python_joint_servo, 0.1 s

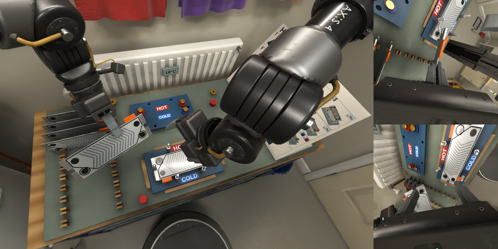R joints 101 6 -108 131 -69 -30 -82, 422 -17 221, 37 27 -89, -81 -36 -45, 88. L joints 98 15 -117 76 -71 45 80, 501 133 212, -48 -21 -85, -81 -27 52, 3. Torso joints 818. Base. Camera 267 73 638, 42 -25 -87, -32 -94 12
right.servo_j([1.761, 0.100, -1.892, 2.292, -1.200, -0.530, -1.437])
right.gripper.move(0.088)
left.servo_j([1.719, 0.259, -2.043, 1.332, -1.232, 0.787, 1.398])
left.gripper.move(0.003)
torso.move(0.818)
base.move(0.000, 0.000, 0.000)

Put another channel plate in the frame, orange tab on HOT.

right.servo_j([1.768, 0.123, -1.880, 2.368, -1.196, -0.660, -1.520])
left.servo_j([1.668, 0.245, -1.937, 1.281, -1.233, 0.823, 1.561])
left.gripper.move(0.000)
